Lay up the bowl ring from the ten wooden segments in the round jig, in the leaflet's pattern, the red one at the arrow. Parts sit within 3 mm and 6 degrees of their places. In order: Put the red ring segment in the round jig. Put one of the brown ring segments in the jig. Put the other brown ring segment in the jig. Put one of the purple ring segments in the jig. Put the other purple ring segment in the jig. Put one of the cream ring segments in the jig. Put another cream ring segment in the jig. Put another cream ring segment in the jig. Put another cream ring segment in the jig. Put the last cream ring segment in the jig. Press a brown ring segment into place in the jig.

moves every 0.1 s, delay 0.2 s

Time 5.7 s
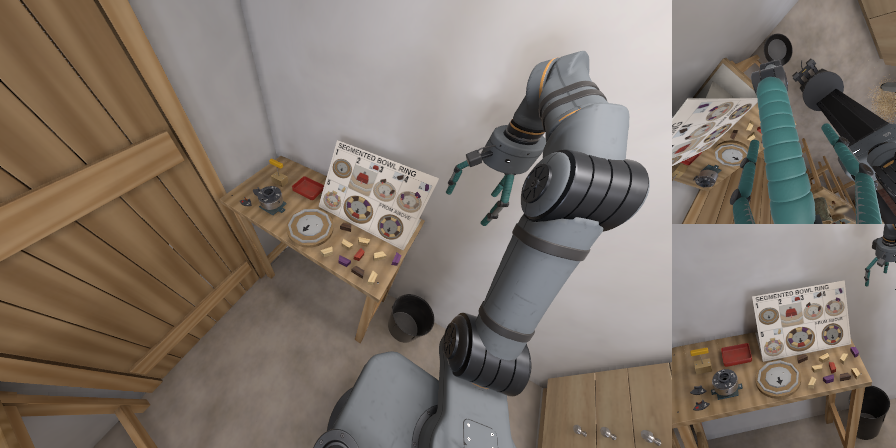C551 R597615360500600500582500443128e578552305

hold
B500500503
B501500510
B503500520
B505500530
B507500539
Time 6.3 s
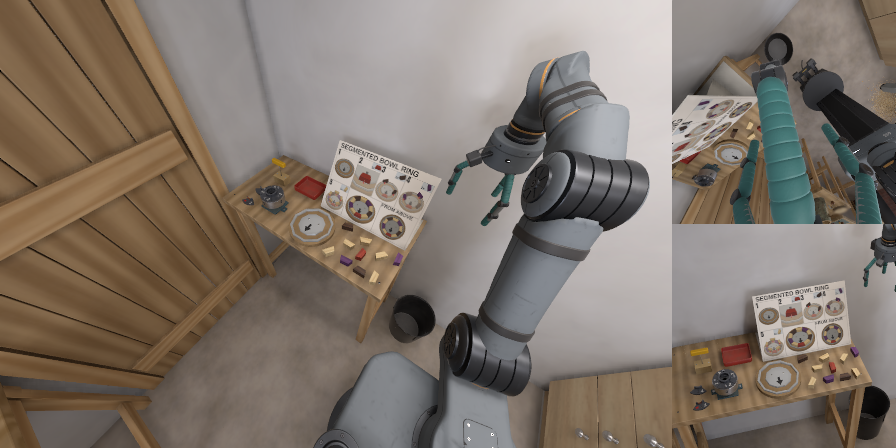C551 R597615360500600500582500443128e578552306

B508499548
B509499557
B510499564
B511498570
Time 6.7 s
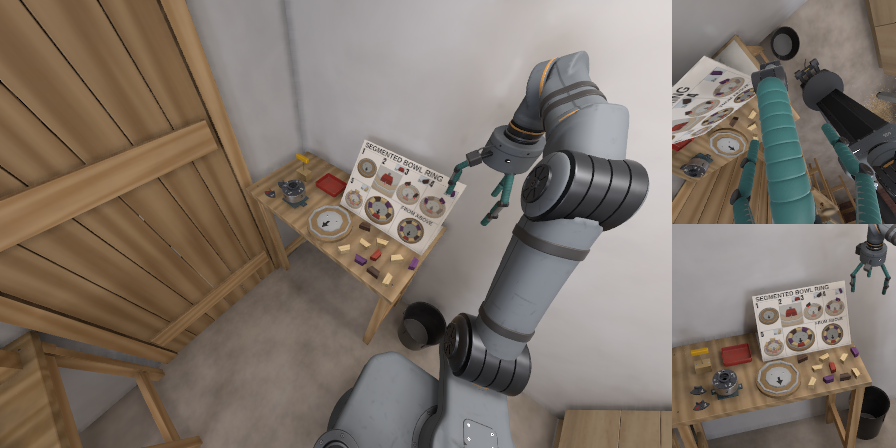C551 R597615360500600499582500443128e580552304

B512497574
B513497578
B513496580
B513495581
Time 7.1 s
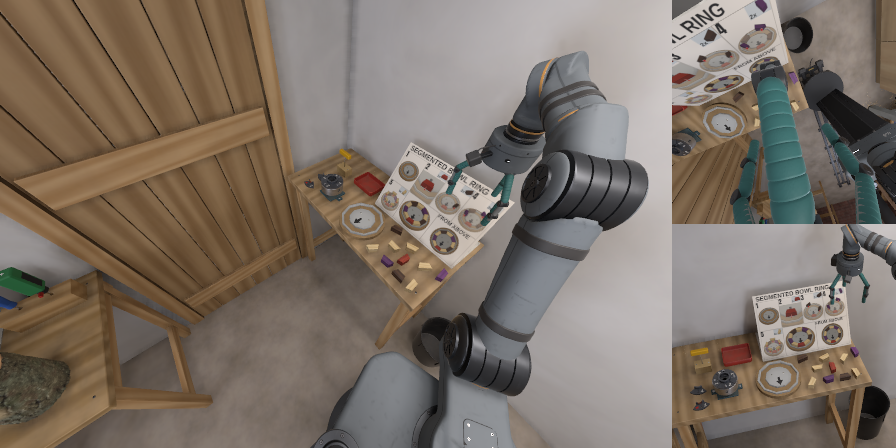C551 R597615360500600499582500443128e580552304

B512494581
B511493580
B511493578
B510493574
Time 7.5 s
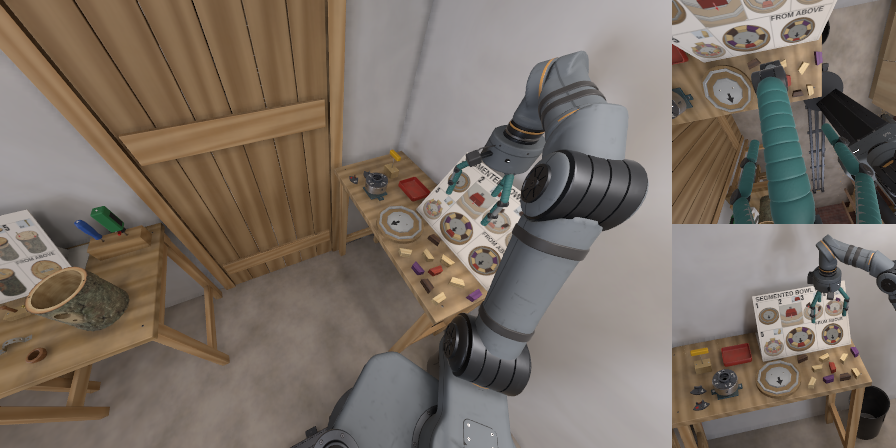C551 R597615360500600499582500443128e580552304

B509493568
B507493561
B506494553
B505495546
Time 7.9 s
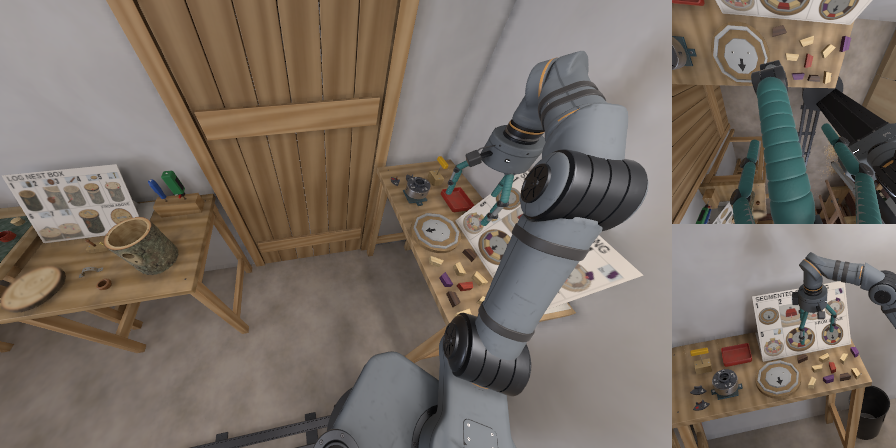C551 R597615360500600499582499443128e580552305

B504495538
B502497528
B501498518
hold
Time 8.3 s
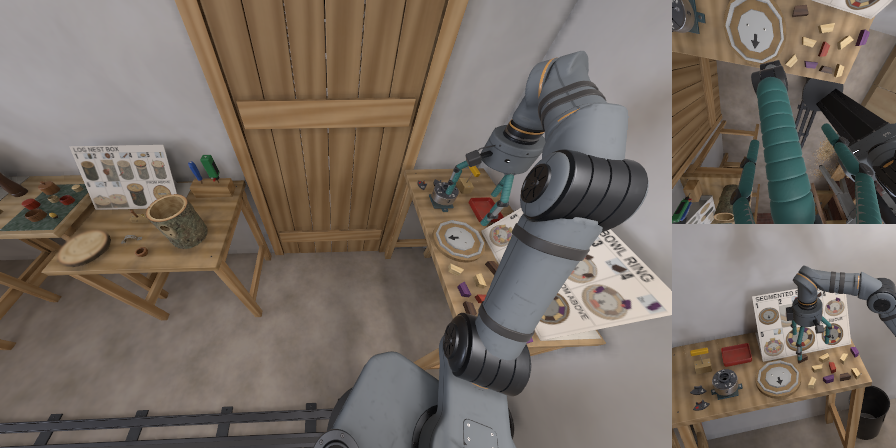C551 R597615360500600499582499443128e579552305

hold
hold
R500498500 B500500501
R500492500e500492500
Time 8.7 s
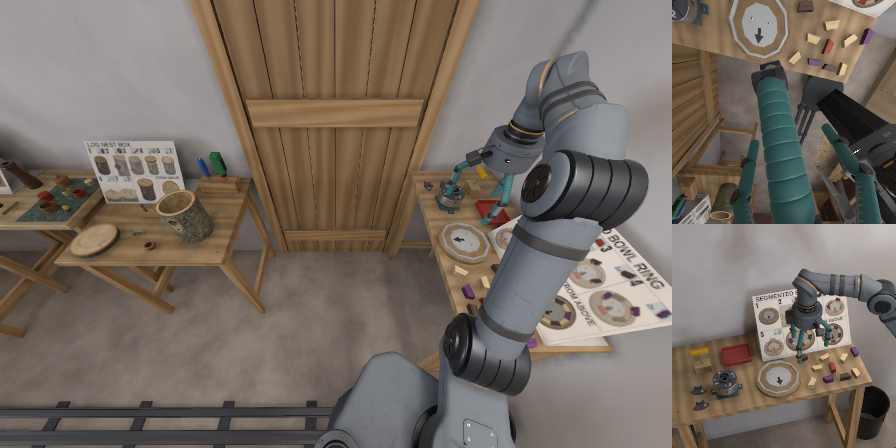C551 R597615360500600499582500443128e578552305

R500484500e500483500
R500478500e500478500
R500476500e500479501
R500479500e500479500
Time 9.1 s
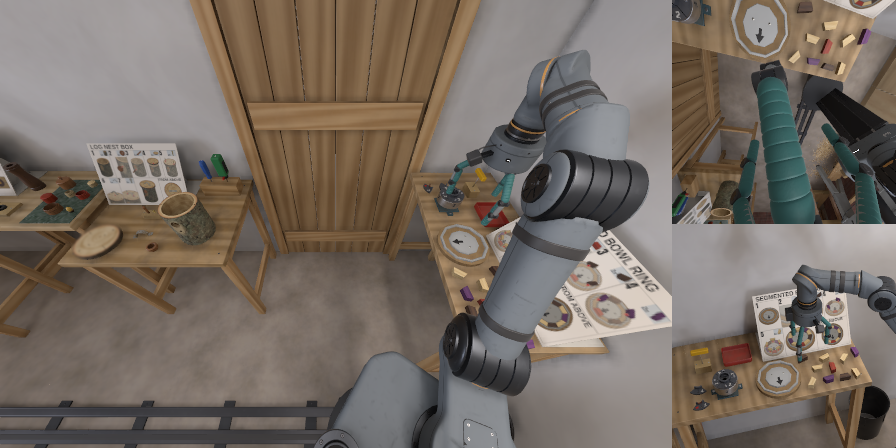C551 R597614360500600500582500443128e578553305

R500486500e499482500
Re500491500
hold
hold
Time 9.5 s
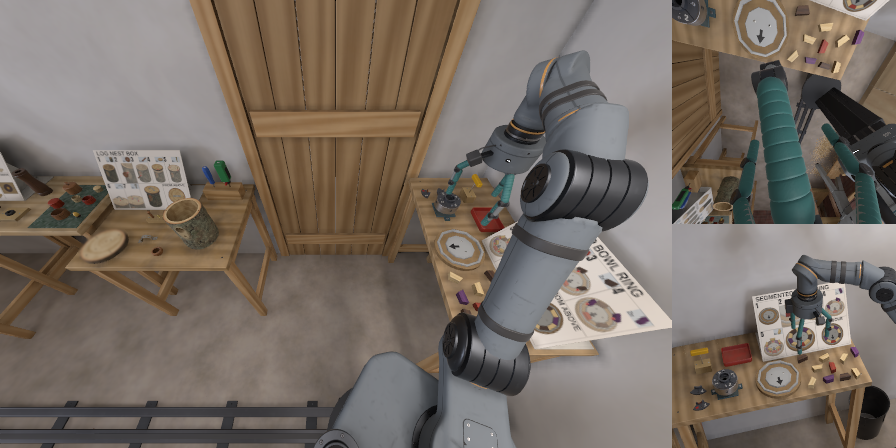C551 R597615360500600499582500443128e578552306

hold
hold
R500502499500500500460
R502506497500500500460
R507514492500500500460
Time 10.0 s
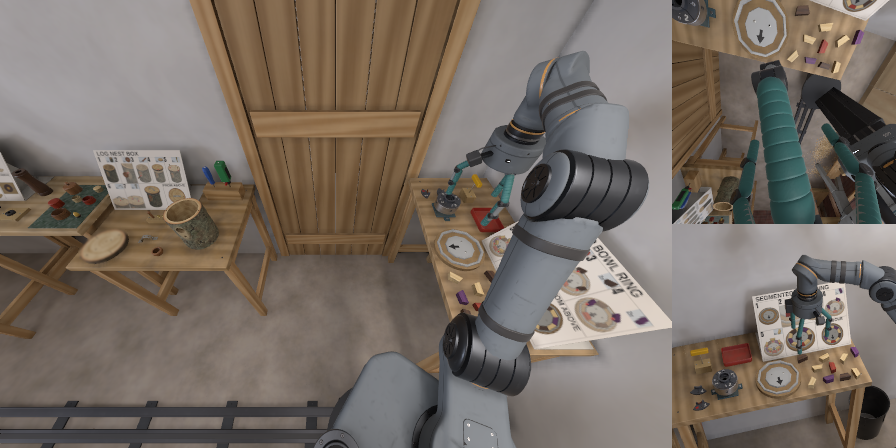C551 R597615360500600499582500443128e578552306

R512524486500500500460
R518536480500500500460
R523545475500500500460
R525550472500500500460
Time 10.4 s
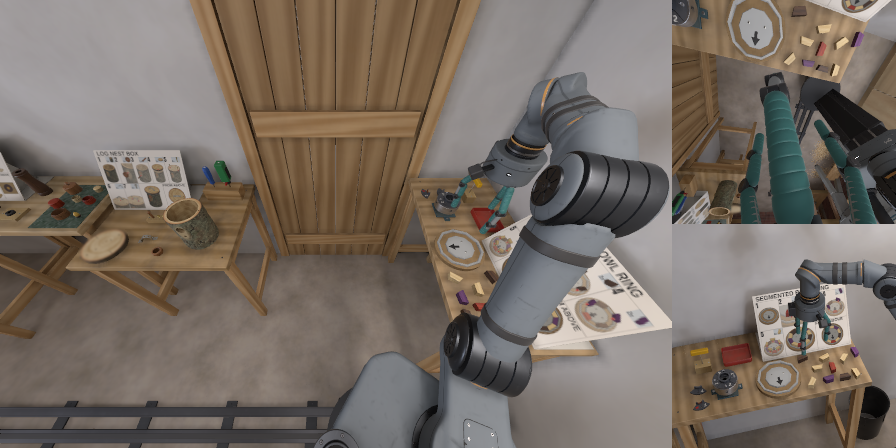C551 R599621357500600499582500443105e579550302

R525552471501499500461
R526552471
R526552470
R527552470500500499500
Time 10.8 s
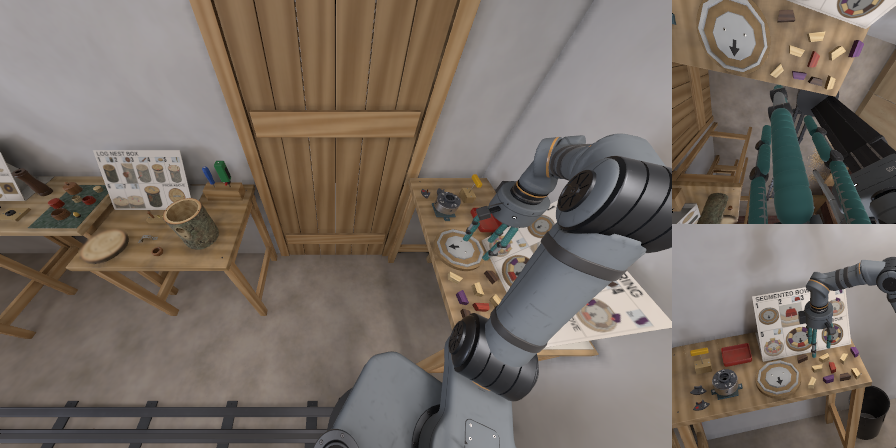C551 R611645344499600500583500444064e583549297

R526553471
R525553472
R524552473
R520551478501499499500
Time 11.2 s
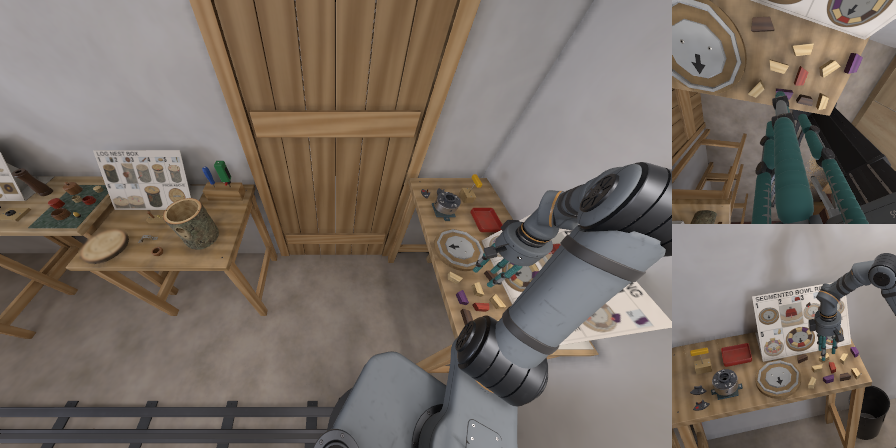C551 R621668331500600499582500443048e594552298

R516548483
R510540490
R505530496
R501518499
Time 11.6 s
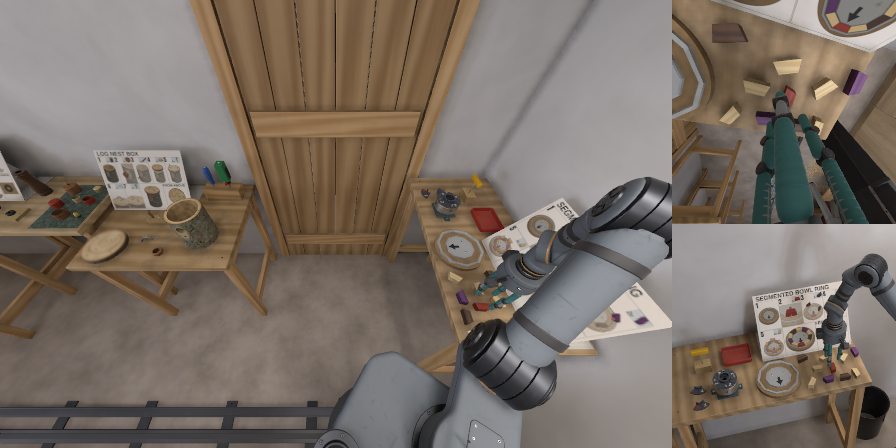C551 R629689322500600500583500444048e609561302

R500508500
R500503500
hold
hold
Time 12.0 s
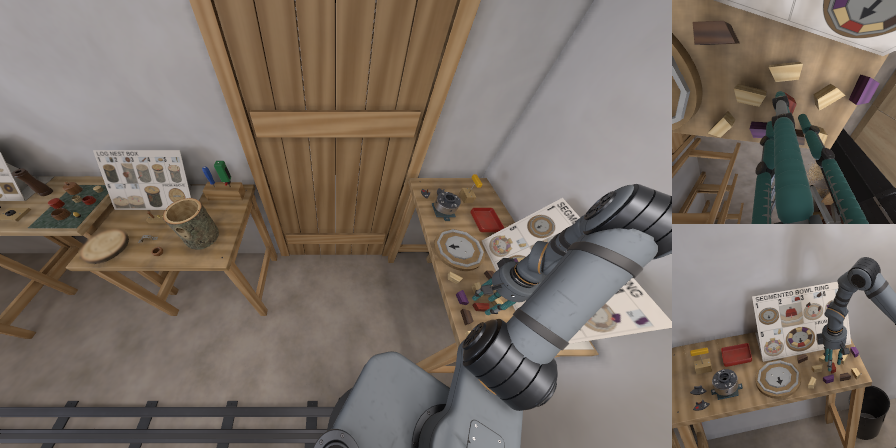C551 R630696321500600500583500444048e614567305

R500500501
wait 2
R500504500
R500509501
R500511501
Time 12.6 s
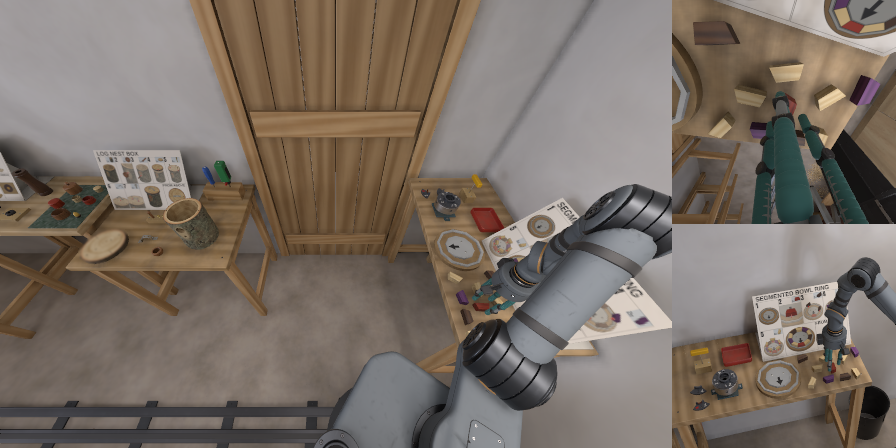C551 R630696321501600500583500444048e614568305

R500511500500500500478
R500507500
hold
R500501500
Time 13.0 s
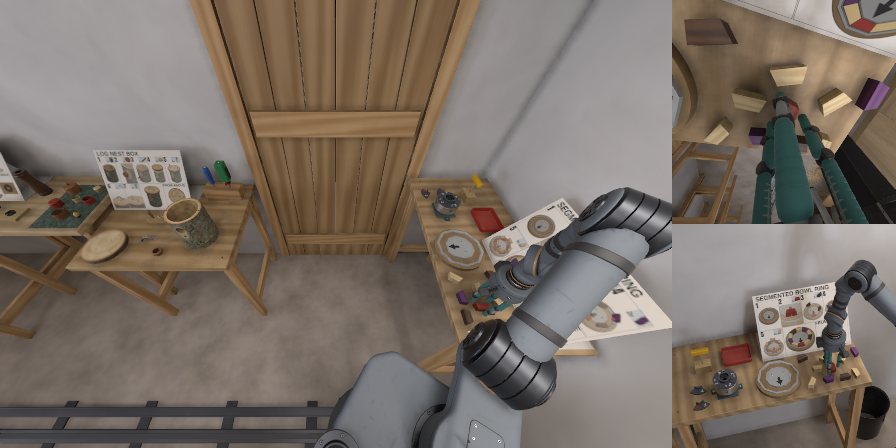C551 R630700322500600500583500444047e616571307

hold
hold
hold
R500500500500500501490
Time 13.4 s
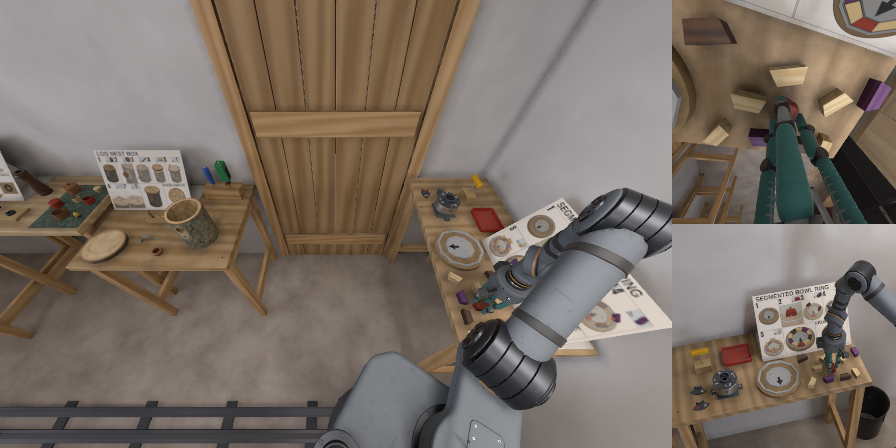C551 R630701322501600500583500444033e616571308

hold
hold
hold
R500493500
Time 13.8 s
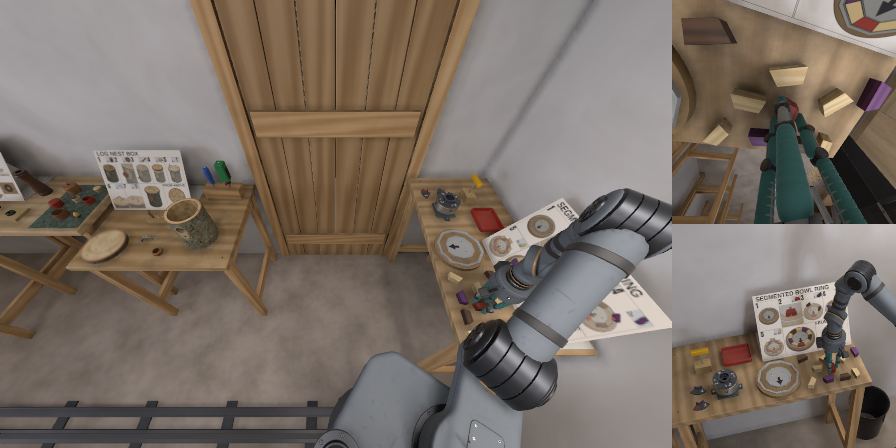C551 R630701322500600500583500444032e616572308

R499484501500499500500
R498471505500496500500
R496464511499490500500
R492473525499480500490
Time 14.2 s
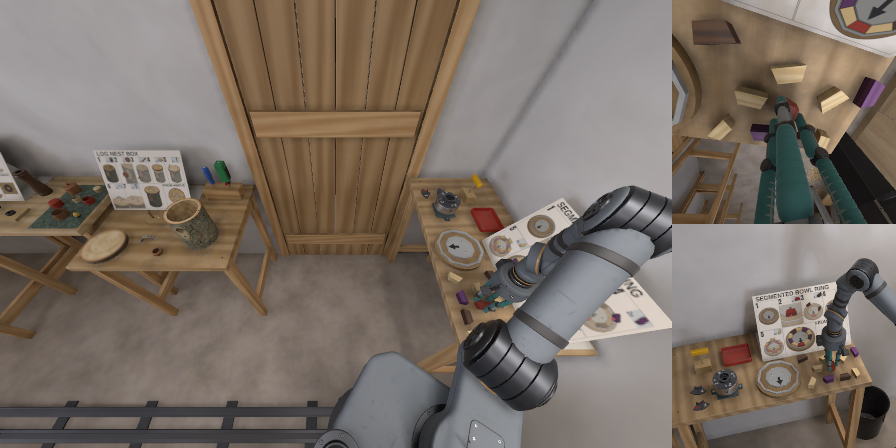C551 R630698322500600501583500445032e615569306

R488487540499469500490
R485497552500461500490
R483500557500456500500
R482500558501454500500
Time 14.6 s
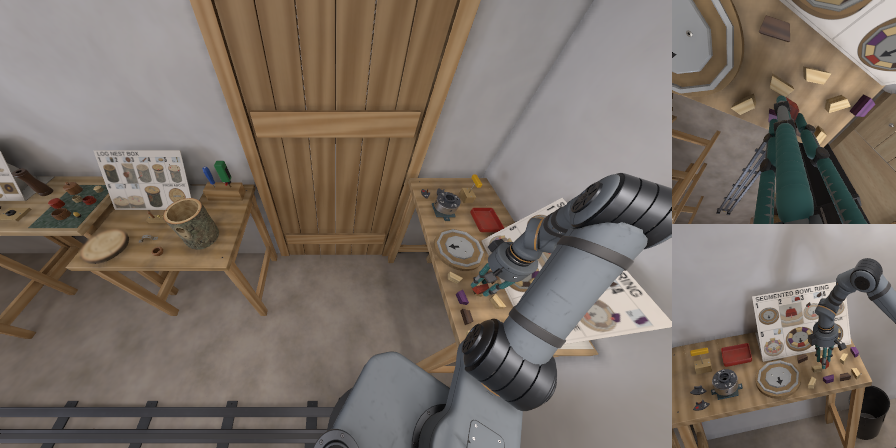C551 R626687335500600500597500477034e607563307

R483500558501455500500
R483501558501455500500
R483502557501455500500
R485505551502460500500
